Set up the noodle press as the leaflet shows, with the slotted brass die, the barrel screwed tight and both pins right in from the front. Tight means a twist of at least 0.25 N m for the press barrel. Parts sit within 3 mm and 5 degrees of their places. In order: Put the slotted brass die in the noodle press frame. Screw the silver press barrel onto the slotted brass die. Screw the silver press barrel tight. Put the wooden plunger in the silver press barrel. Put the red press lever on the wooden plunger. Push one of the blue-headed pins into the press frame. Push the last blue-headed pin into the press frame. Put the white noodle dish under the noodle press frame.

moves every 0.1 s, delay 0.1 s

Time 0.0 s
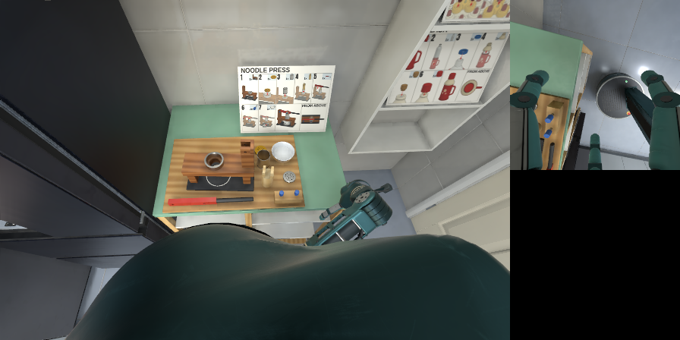C561 R577683310508600505477506403148t500416653i573542653m427542653e517644253

hold
B497500496
B490500484
B480501467
R502499497 B470501452
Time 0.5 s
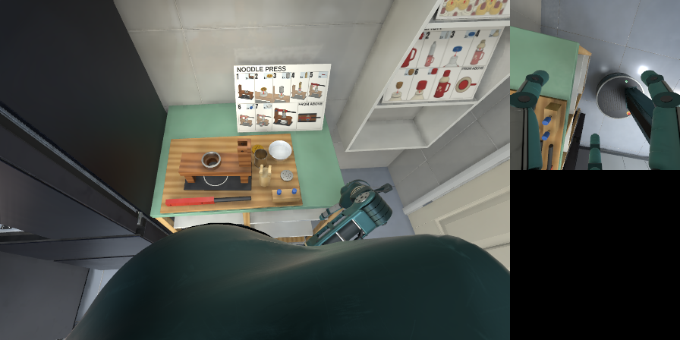C562 R578683309508600504477506403148t500416653i573542653m427542653e518643252

B462502441
R503499496 B457503433
B454503427
B454503429
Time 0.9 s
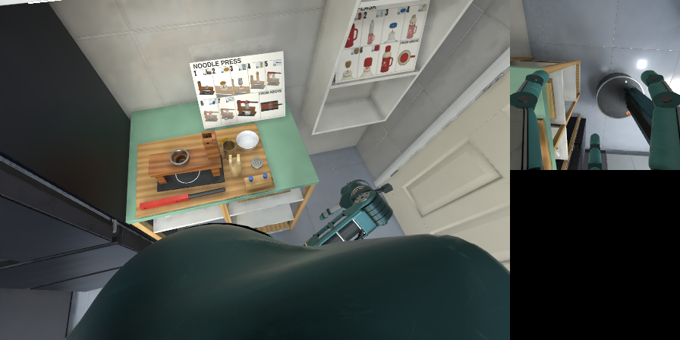C561 R577683310508600505477506403148t500416653i573542653m427542653e516643254

B456503432
B461502439
R499500500 B468502451
B477501465
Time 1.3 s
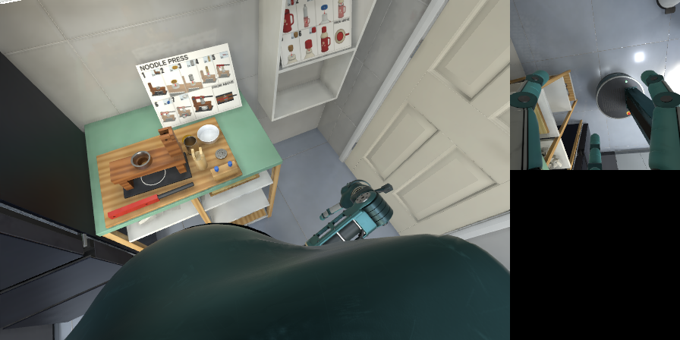C561 R577683311508600505477507403148t500416653i573542653m427542653e516644254

R498500502 B487501481
B500500492
R497501504 B515500490
R497501504 B530500480
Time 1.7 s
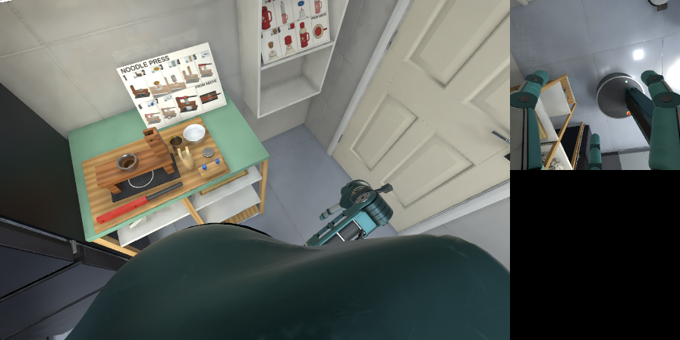C561 R577682311508600505477507403148t500416653i573542653m427542653e516644255

R498501504 B543499469
B553498461
R500501502 B559498457
B560498458
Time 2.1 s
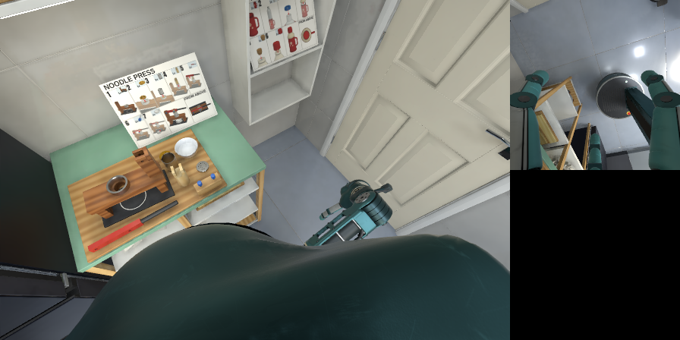C561 R577683310508600505477507403148t500416653i573542653m427542653e517644254

B556498460
B547498466
B535499476
B520500487
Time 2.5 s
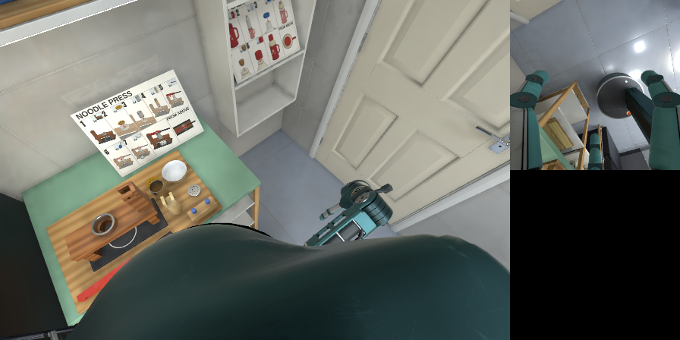C562 R578683309508600504477506403148t500416653i573542653m427542653e517643252

R501499497 B508500499
B505500514
B510500531
B516500547
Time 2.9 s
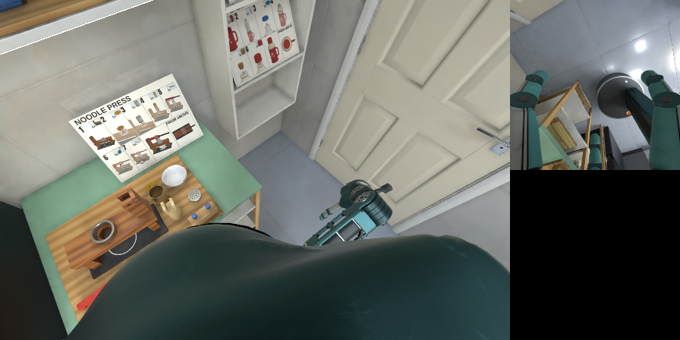C561 R577683311508600505477507403148t500416653i573542653m427542653e515644255

R497501505 B521501559
B524501568
R498500502 B526501572
R499499499 B526502572
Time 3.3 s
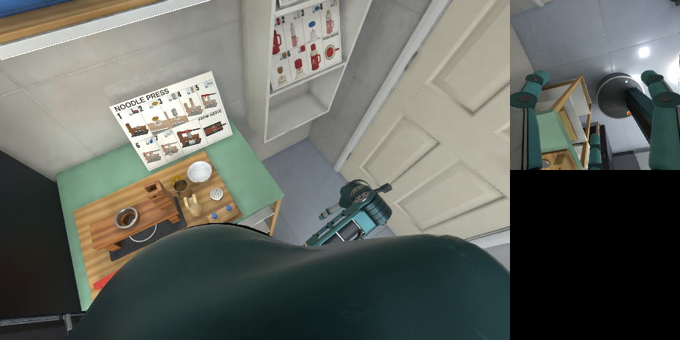C561 R577683310508600504477506403148t500416653i573542653m427542653e517643252

B525501568
B522501559
B518501548
R501500500 B512500534
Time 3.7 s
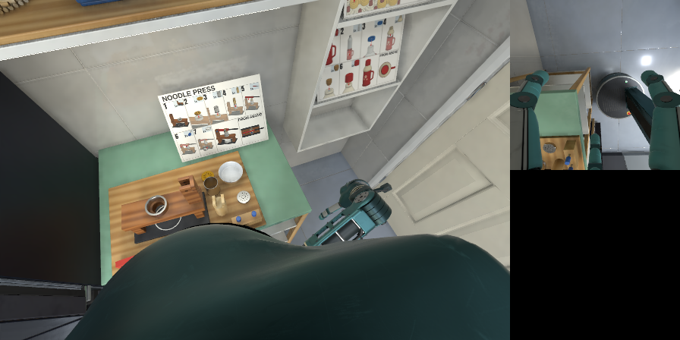C561 R577683310508600505477506403148t500416653i573542653m427542653e517644253

B506500516
R502499496
R502499496
hold
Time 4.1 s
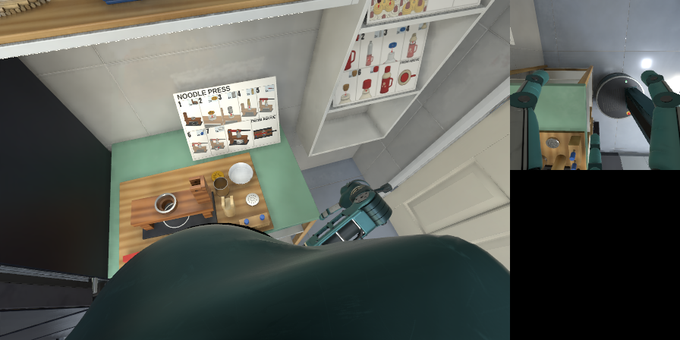C561 R577683310508600505477506403148t500416653i573542653m427542653e516644254

hold
hold
hold
hold
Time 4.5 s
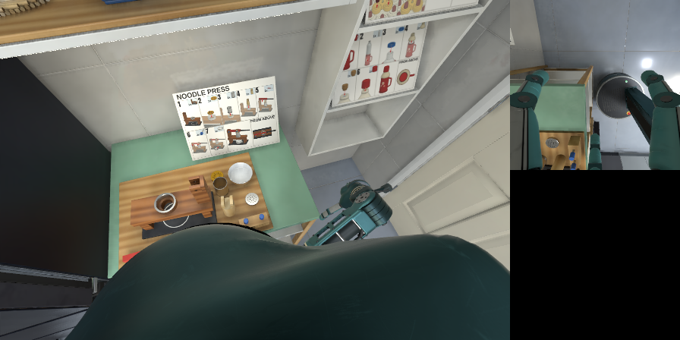C561 R577683310508600505477506403148t500416653i573542653m427542653e517643253

hold
R500501499
R500505500e500505500
R500512501e500512500
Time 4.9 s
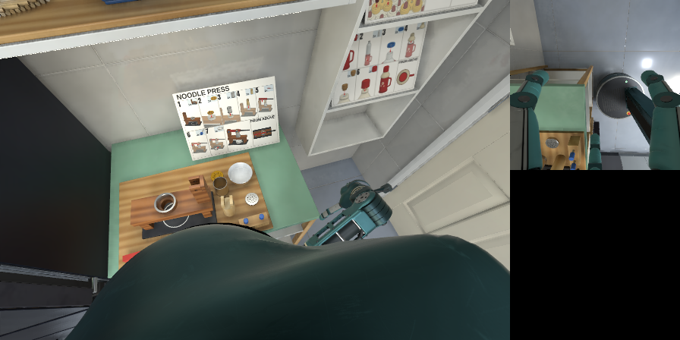C561 R577683310508600505477507403148t500416653i573542653m427542653e516644254

R500519501e500519500
R500524500e499522500
R500527499e499523499
R500524499e499522499
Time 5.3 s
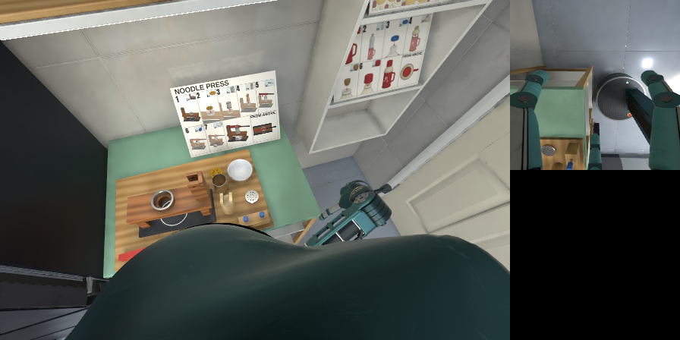C561 R577684310508600505477506403148t500416653i573542653m427542653e516644253

R500521500e500521500
R500521500e500521500
R500521500e500521500
R499521500e500521500
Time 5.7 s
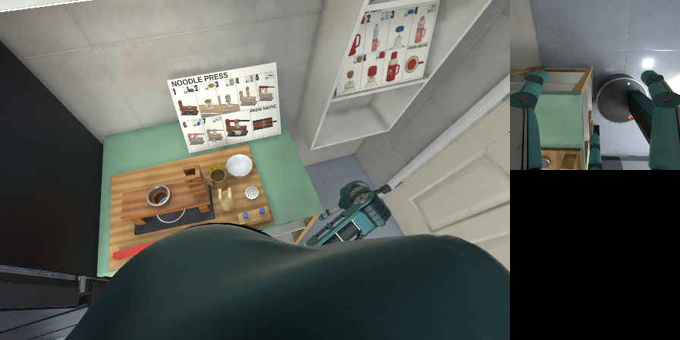C561 R577684310508600505477506403148t500416653i573542653m427542653e516644253

R500520500e500521500
R500521500e500521500
R500519500e500521500
R500515500e501521501
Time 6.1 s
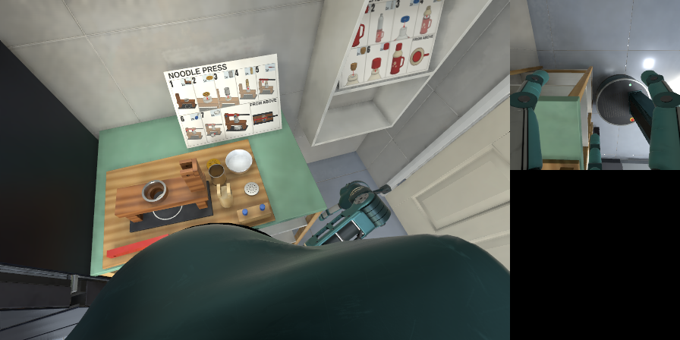C561 R577684310508600505477506403148t500416653i573542653m427542653e516644253

R500508500e501514501
hold
hold
hold
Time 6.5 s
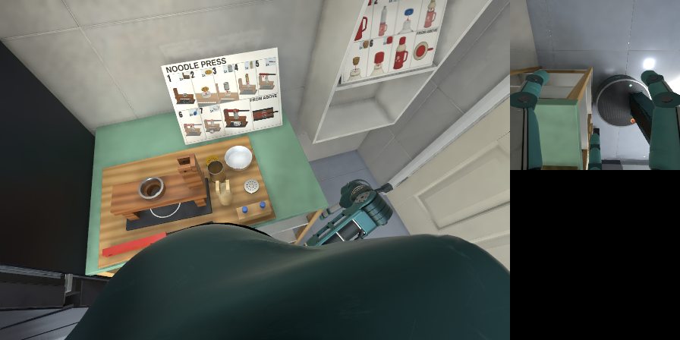C561 R577682310508600505477507403148t500416653i573542653m427542653e517644253

hold
R494498503501497499500t500501500i499500500m501500500
R487496506503493497500t500507500i494497500m506497500
R479493509505489494500t500512500i490494500m510494500
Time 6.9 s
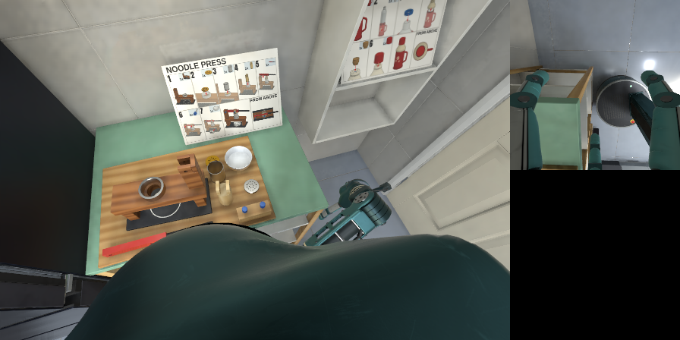C561 R575682311510599507482509402147t500418653i571541653m429541653e515644252

R472491511506486492500t500511500i490494500m510494500
R469489512507485492500t500508500i491495500m509495500
R468489513507484492500t500505500i491495500m509495500
R468489514507483492500t500505500i491495500m509495500
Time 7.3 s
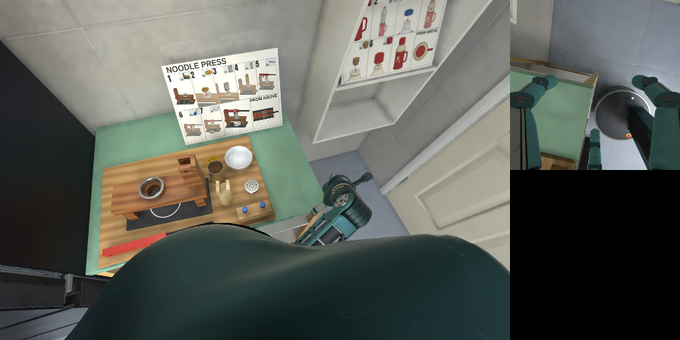C561 R563677317519596520505519402119t500431653i558534653m442534653e506646247

R468490514507483492500t500506500i491495500m509495500
R468490514506483493500t500507500i491495500m509495500
R467489515506483493500t500508500i490494500m510494500
R467489516506483493500t500508500i490494500m510494500
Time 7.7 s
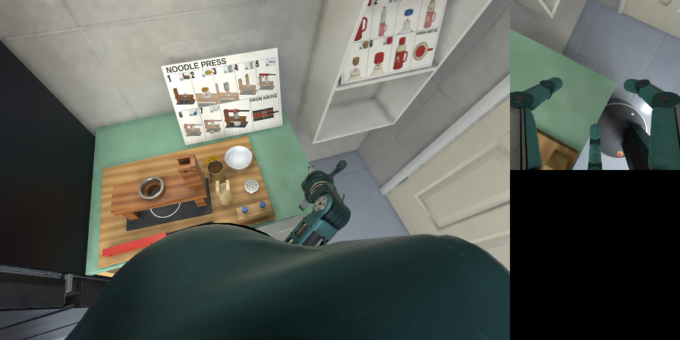C561 R549672323523591533531526408097t500439653i547527653m453527653e499647242

R467491516505482494500t500508500i490494500m510494500
R467491516504482494500t500508500i490494500m510494500
R467491516504482494500t500508500i495497500m505497500
R467492517504481494500t500510500i496498500m504498500
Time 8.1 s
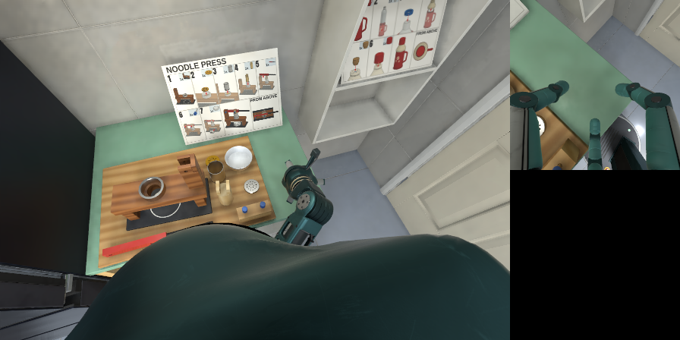C561 R535668330522587545556527422073t500449653i536521653m464521653e497647240

R467493518503481495500
R466494518501481495500t500506499i490494498m510494498
R466495518500481495500t500502500i499499500m501499500
R466496518500481495500t500504499i498499499m502499499
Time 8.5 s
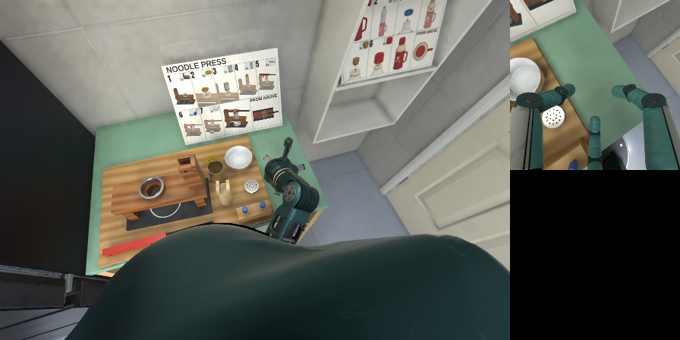C561 R520665338515584552577523441058t500457652i530517652m470517652e498647243

R466497518500481495500t500503500i504502500m496502500
R466499518499481496500
R466500519498481496500
R466501519496481496500
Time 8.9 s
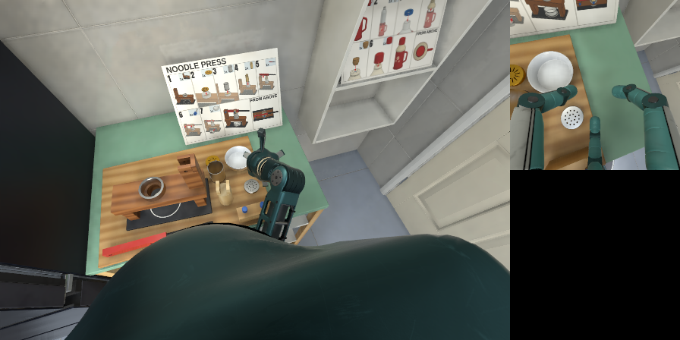C561 R506665346507584554592516464062t500460652i534519652m466519652e500646251

R466502518495481495500
R466503518494481495500
R466503518494482496500
R467504517493483496500
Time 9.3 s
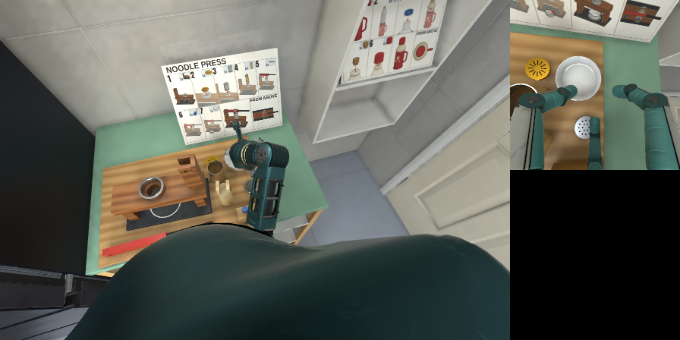C561 R491666353499588548599507489062t500460652i534520652m466520652e500643264

R468505516491483496500
R469506516490483496500
R469506515490484496500
R470508513489484496500
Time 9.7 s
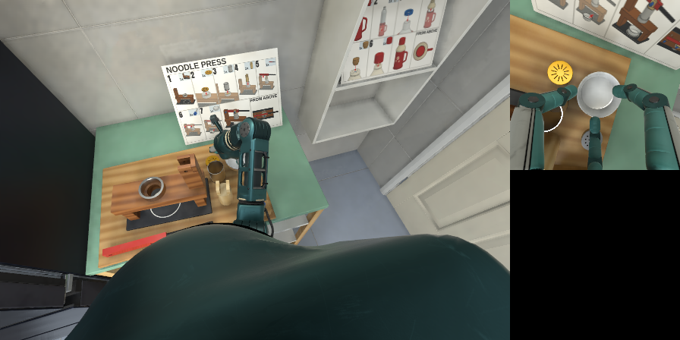C561 R477669359495594535599500513062t500460652i534520652m466520652e497637280

R471509512488485496500
R473510509488485496500
R474512507488486496500
R477515502487487496500
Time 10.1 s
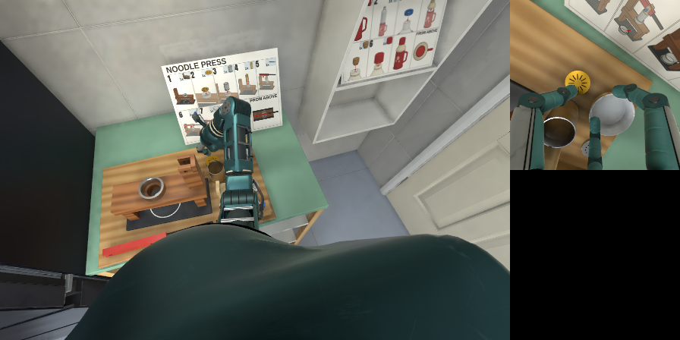C561 R466674363496599516594498535062t500460652i534520652m466520652e491626295

R481517499487488496500
R487515496490491497500
R492511495493494498500
hold
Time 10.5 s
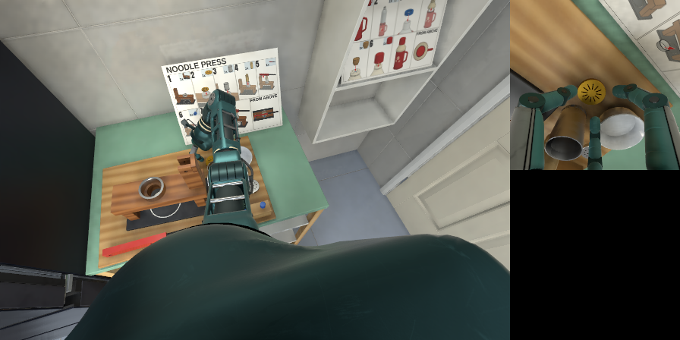C561 R460680361500600501588500547062t500460652i534520652m466520652e486616304

R500501498499499500500
hold
hold
R500506500
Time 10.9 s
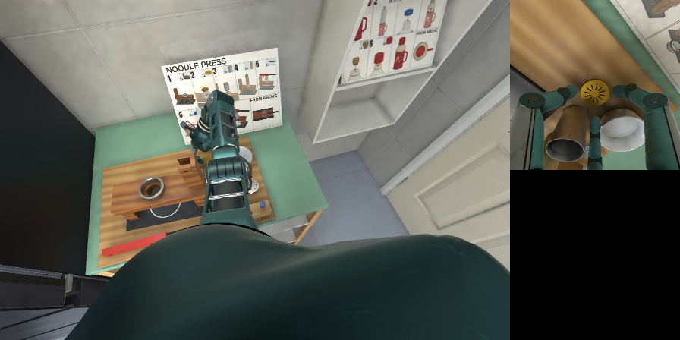C561 R460680361500600500588500548062t500460652i534520652m466520652e485616305

R500512499
R500514499
R500513500
R500511500
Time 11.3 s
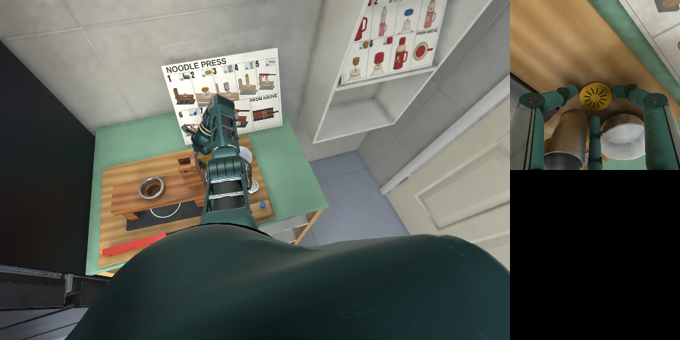C561 R460685360500600500588500548062t500460652i534520652m466520652e485615305

R500509500
hold
hold
Rm500500501
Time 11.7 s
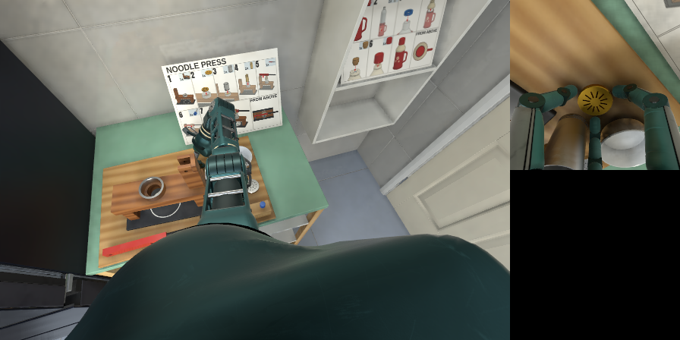C561 R460687361500600500588500548062t500460652i534519652m466520652e485614306

Ri501500501
Rt500503500i499499501m501499501
Rt500505500i497498500m504498500
Ri496498500
Rt500505500m504497500
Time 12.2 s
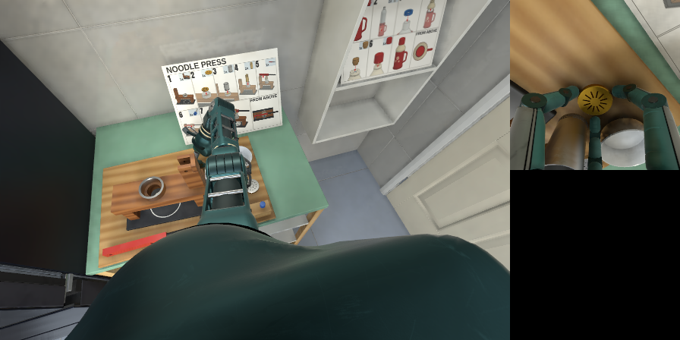C561 R460687361500600500588500548058t500465652i533519652m466519652e485614306

Rt500505500i496498500
Rt500499500i496498500
Rt500498500i496498500m504497500
Ri499500500
Rm505497500
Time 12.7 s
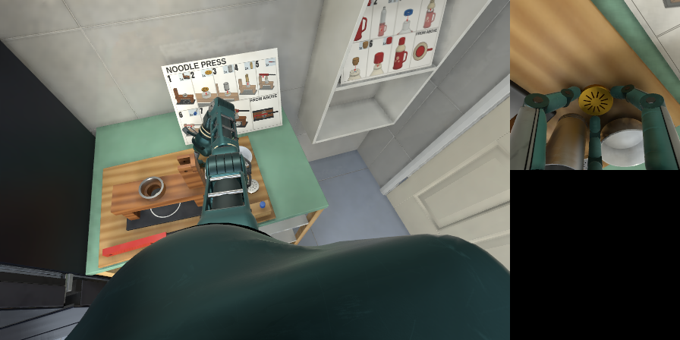C561 R460687361500600500588500548056t500464653i531518653m468519653e485614306

hold
hold
Rm505497500
hold
hold
Rm506497500
Rm506497499
hold
Rm506496499
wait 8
Rt500501500i499499500m502499500
Rt500510497i487493496m514492495
Rt500520493i476486490m525485489
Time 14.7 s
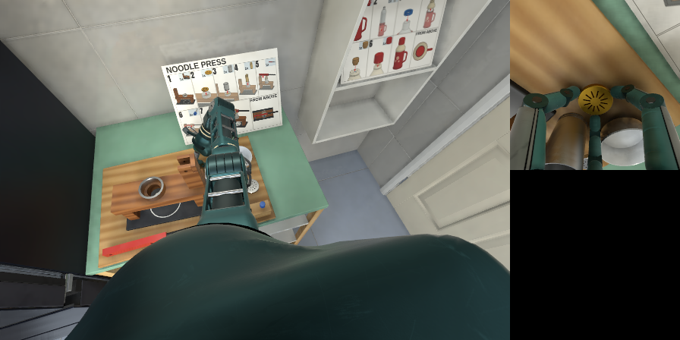C561 R460687361500600500588500548052t500466652i530517652m470517653e485614306

Rt500525490i469482484m532482483
hold
R499503499500500500500
Rt500518493i475485488m526485488
Rt500511496i480489491m522487490
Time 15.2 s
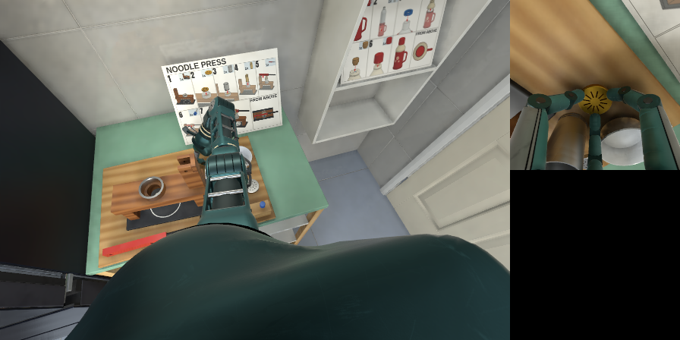C561 R460686362500600501588500548040t500475650i525514651m474515651e485614307

Rt500512495i479488490m523487489
R499505499
R499495499t500514494i477487488m525486487
R498482500
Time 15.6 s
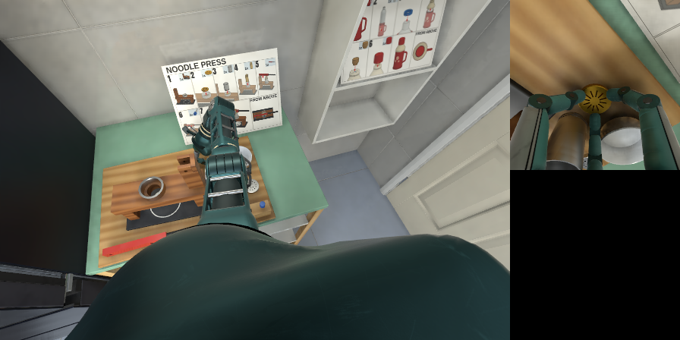C561 R460686361500600500588500548040t500474650i525514651m474515651e485614306

R494463505t500516493i475486487m526485486
R489452507501500500500i474485486m527484485
R477454499501502500500
R464462488500503500500
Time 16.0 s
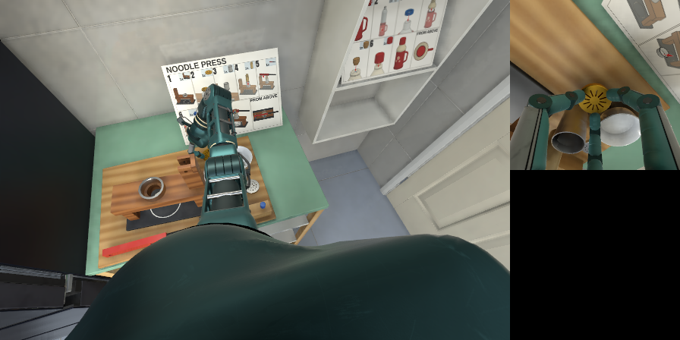C561 R456671362500600501588500548039t500474650i525514651m475515651e483614305

R456472480499504500500
R454477477499504500500
R455481473499504500500
R456481471500503500500
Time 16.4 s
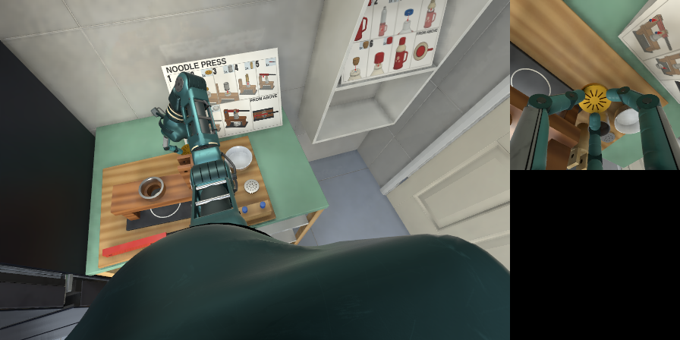C561 R438659354500600500590500543039t500474650i525514651m475515651e474617300

R456482469500503501500
R457483468500503501500
R460484467500504500500
R464485467500503500500
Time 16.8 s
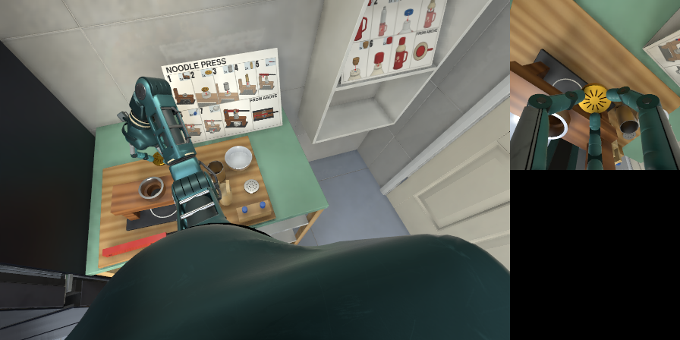C561 R420652341500600500592500538040t500474650i525514651m475515651e464620293

R474489473500502500500
R484492481
R493496490
R498498497
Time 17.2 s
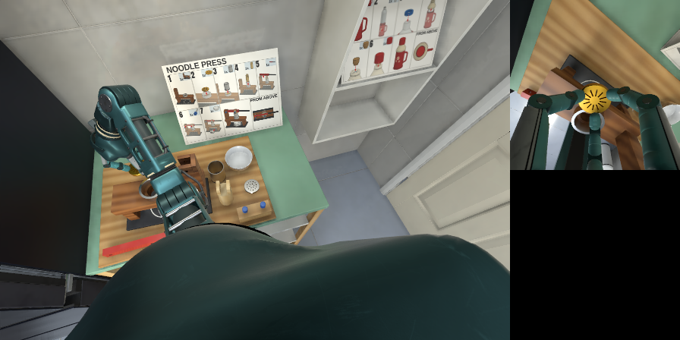C561 R410647330500600501593499536040t500474650i525514651m475515651e460621289

hold
hold
R500498500
R500492500e501493500
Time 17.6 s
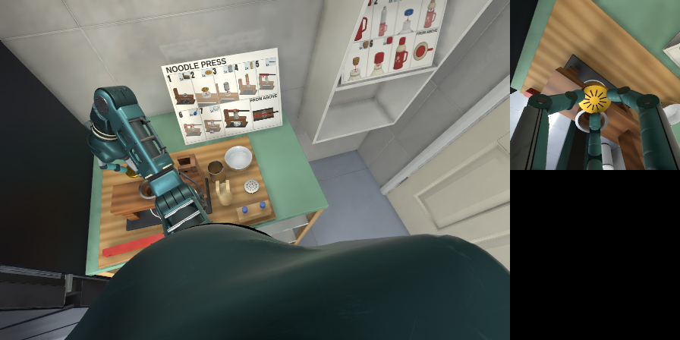C561 R410647330500600500593500536040t500474650i525514651m475515651e460621289

R500485500e501485499
R500478500e500479500
R501474500e499478501
R500474500e499479501
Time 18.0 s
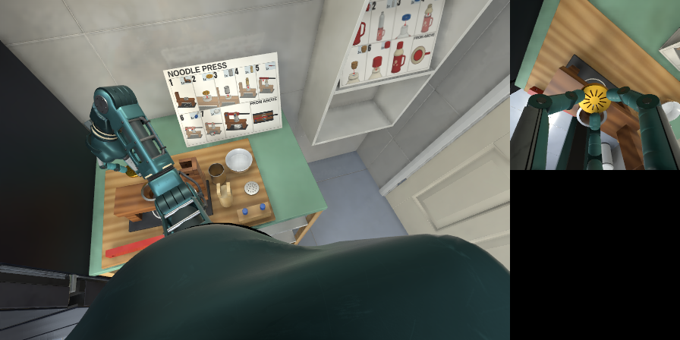C561 R410647330500600500593500536040t500474650i525514651m475515651e460620289

R500478500e500480500
R500480500e500480499
R500480500e501480499
R500480500e501480499
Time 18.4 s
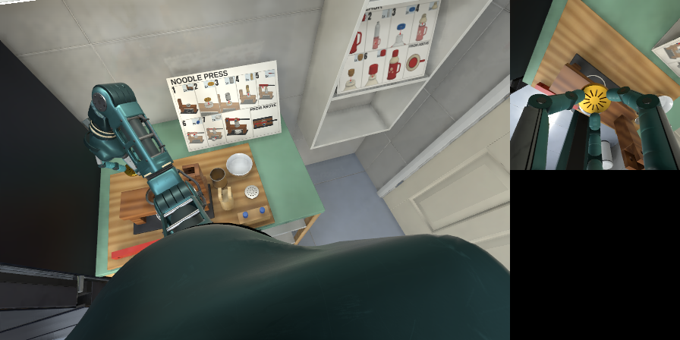C561 R410646330500600501593500536040t500474650i525514651m475515651e460619289

R500479499e501480499
R501478499e500480499
R500479500e500480500
R500482500e501481499
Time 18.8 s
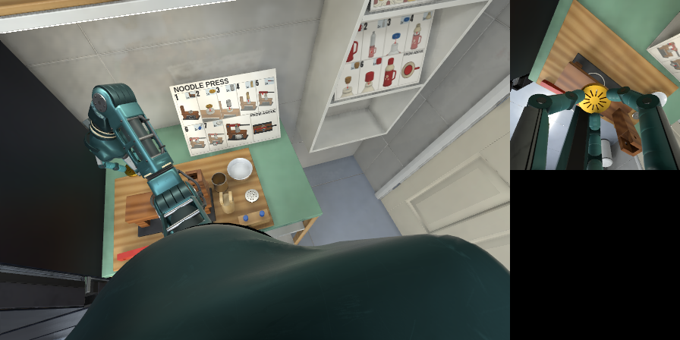C561 R410646330500600501593500536040t500474650i525514651m475515651e460620289

R500487500e502483498
hold
hold
R500499500500501500500
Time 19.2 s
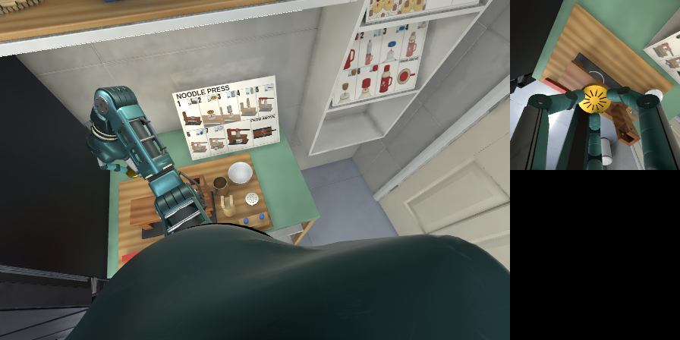C561 R410648330500600500593500536040t500474650i525514651m475515651e460621289

hold
hold
R503506497
R507514493
